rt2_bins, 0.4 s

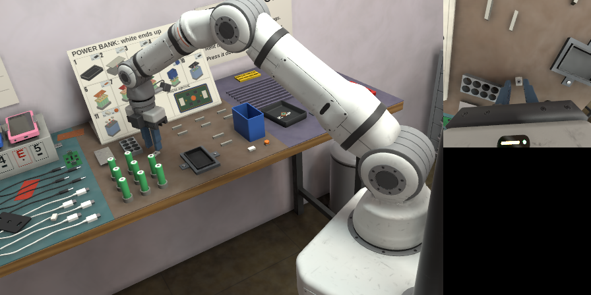R 713 94 32, 0 -1 -100, -99 -13 0, 26. Base. Camera -193 666 648, 62 -57 -53, -73 -68 -12

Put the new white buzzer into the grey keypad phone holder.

0 125 130 114 128 128 127 194 128 128 128
